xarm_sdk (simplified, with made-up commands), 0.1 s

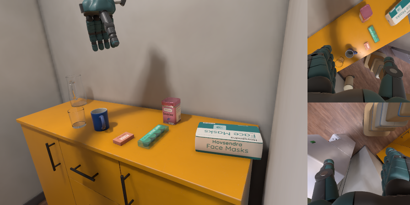R 290 -336 248, 0 0 -100, 0 100 0, 156, tips 0 -96 181, 43 93 184, 14 93 184, -14 93 184, -43 93 184. L 409 613 405, 11 -3 -99, 26 -96 5, 156, tips 0 97 180, 43 -93 183, 14 -93 183, -14 -93 183, -43 -93 183. Camera 423 -220 396, 18 93 -32, 97 -21 -8
right.set_servo_cartesian([290.0, -336.2, 248.0, -179.9, -0.1, -180.0])
right.set_gripper_position(850)
right.move_thumb(0.0, -95.8, 180.6)
right.move_index(42.7, 92.9, 183.7)
right.move_middle(14.2, 92.9, 183.7)
right.move_ring(-14.2, 92.9, 183.7)
right.move_little(-42.7, 92.9, 183.7)
left.set_servo_cartesian([409.4, 612.9, 405.2, 176.9, -5.7, 15.6])
left.set_gripper_position(850)
left.move_thumb(0.0, 96.6, 180.2)
left.move_index(42.7, -93.4, 183.4)
left.move_middle(14.2, -93.4, 183.4)
left.move_ring(-14.2, -93.4, 183.4)
left.move_little(-42.7, -93.4, 183.4)

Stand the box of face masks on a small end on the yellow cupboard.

right.set_servo_cartesian([290.1, -336.8, 247.8, -179.9, 0.0, -180.0])
left.set_servo_cartesian([425.9, 628.6, 390.6, 173.4, -8.3, 26.0])
